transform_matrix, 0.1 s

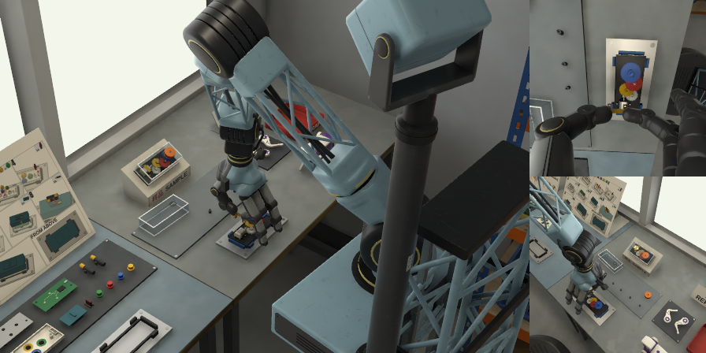R 538 -53 867, 2 0 -100, -99 -11 -2, 15, tips 0 -21 158, 30 95 176, 0 18 160, -30 96 176. Camera -540 1043 2237, 52 -57 -63, -73 -68 1
matrix: 0.111 -0.994 0.016 0.538 -0.994 -0.111 0.005 -0.053 -0.003 -0.016 -1.000 0.867; gripper: 0.015; thumb: 0.000 -0.021 0.158; index: 0.030 0.095 0.176; middle: 0.000 0.018 0.160; ring: -0.030 0.096 0.176

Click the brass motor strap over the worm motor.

matrix: 0.114 -0.993 0.008 0.524 -0.993 -0.114 0.007 -0.044 -0.006 -0.008 -1.000 0.853; gripper: 0.000; thumb: 0.000 -0.012 0.154; middle: 0.000 0.004 0.154; ring: -0.030 0.095 0.176
